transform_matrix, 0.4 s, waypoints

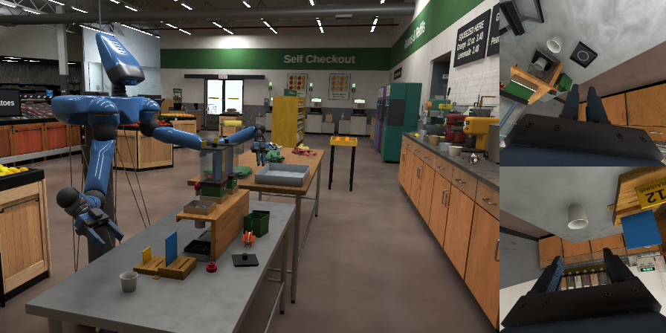R 467 -757 157, 83 -15 -54, 18 98 0, 74. L 753 265 274, 18 -51 -84, 85 51 -13, 18. Base. Camera 1196 -1803 634, -24 96 -18, 97 24 3
right matrix: -0.532 0.178 0.828 0.467 0.094 0.984 -0.152 -0.757 -0.842 -0.003 -0.540 0.157; gripper: 0.074
left matrix: -0.490 0.852 0.184 0.753 0.691 0.508 -0.514 0.265 -0.531 -0.125 -0.838 0.274; gripper: 0.018
base: 0.000 0.000 0.000

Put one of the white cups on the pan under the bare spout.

right matrix: -0.532 0.178 0.828 0.466 0.093 0.984 -0.152 -0.757 -0.842 -0.003 -0.540 0.079
left matrix: -0.457 0.871 0.179 0.753 0.702 0.477 -0.529 0.262 -0.546 -0.116 -0.830 0.183
